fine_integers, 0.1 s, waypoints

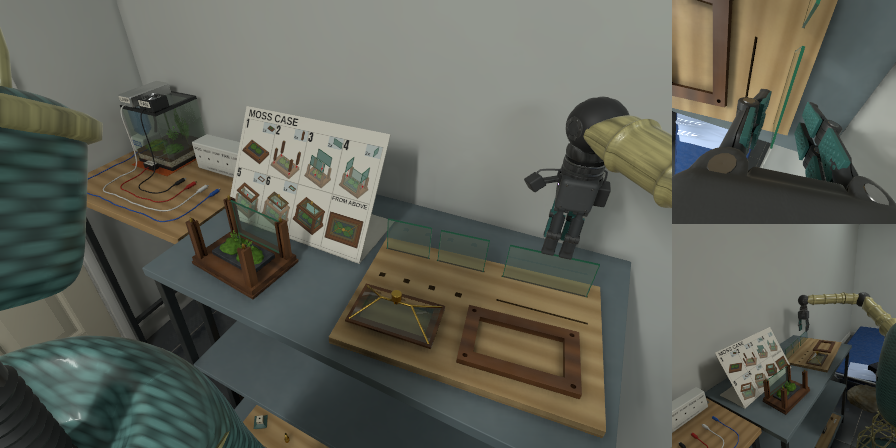R 717 -448 141, 1 0 -100, 100 -9 1, 44. Camera -18 -289 660, 75 30 -59, 34 -94 -5
71722,-44799,14134,23207,21121,93,4400

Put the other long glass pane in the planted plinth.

71806,-44528,14174,23306,21004,38,4400
